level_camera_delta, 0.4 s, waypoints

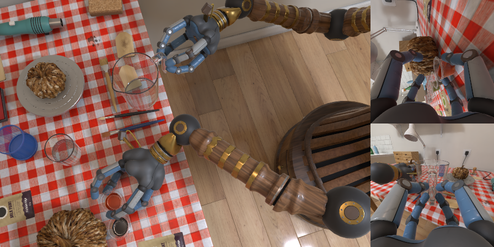R -34 836 443, -75 2 -66, -45 71 54, 26, tips 0 -24 177, 23 3 177, 2 22 177, -21 -3 176. L -182 912 61, -71 34 -62, -28 66 69, 71, tips 0 46 179, 45 0 178, 0 -45 177, -48 -1 178. Camera 970, 2 96 29, 100 -2 0

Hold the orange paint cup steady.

R500499500499500501485t502518489i478484486m486481489r517516490 L501500499500500500498t500498499i500500500m500500500r503501499
